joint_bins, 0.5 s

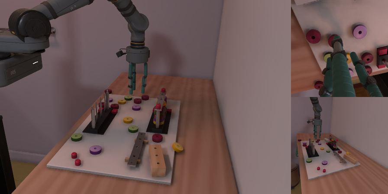R joints -5 -44 56 81 -13 51 6, 498 351 80, -1 0 -100, 49 -87 0, 50. Torso joints 892. Base. Camera 722 -754 504, -15 91 -38, 98 17 3

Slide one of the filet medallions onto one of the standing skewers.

124 132 138 119 128 127 128 100 128 128 128 128
